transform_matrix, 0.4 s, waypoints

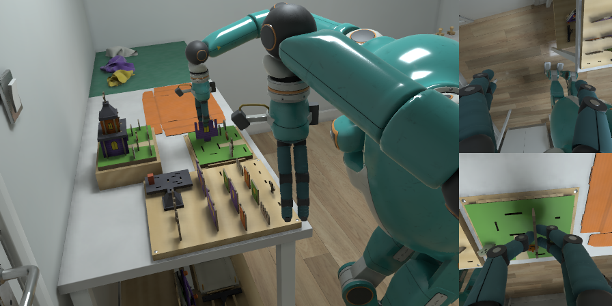R 527 -389 77, 0 -5 -100, 23 -97 5, 0, tips 0 -8 145, 12 7 147, -12 8 146. L 329 308 272, 0 0 -100, 0 -100 0, 126, tips 0 75 145, 12 -74 147, -12 -74 147. Base. Camera 392 857 631, 4 -88 -48, -100 -1 -7
right matrix: 0.974 0.226 0.005 0.527 0.225 -0.973 -0.052 -0.389 -0.007 0.052 -0.999 0.077; gripper: 0.000; thumb: 0.000 -0.008 0.145; index: 0.012 0.007 0.147; middle: -0.012 0.008 0.146
left matrix: 1.000 0.000 0.002 0.329 0.000 -1.000 -0.002 0.308 0.002 0.002 -1.000 0.272; gripper: 0.126; thumb: 0.000 0.075 0.145; index: 0.012 -0.074 0.147; middle: -0.012 -0.074 0.147
base: 0.000 0.000 0.000

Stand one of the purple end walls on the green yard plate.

right matrix: 0.974 0.225 0.005 0.527 0.225 -0.973 -0.053 -0.389 -0.007 0.052 -0.999 0.071; thumb: 0.000 0.010 0.135; index: 0.012 -0.008 0.140; middle: -0.012 -0.007 0.140
left matrix: 1.000 0.000 0.000 0.329 0.000 -1.000 0.000 0.309 0.000 0.000 -1.000 0.273
